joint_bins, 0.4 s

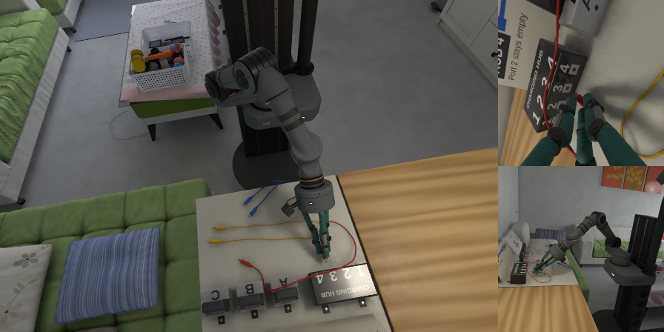R joints 89 -116 42 88 -77 20 -68, 648 52 800, 72 5 -69, -28 -89 -36, 14. Torso joints 560. Base. Camera 790 -115 1582, -50 0 -86, 15 99 -9

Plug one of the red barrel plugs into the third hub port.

128 131 128 129 128 120 127 1 128 128 128 128
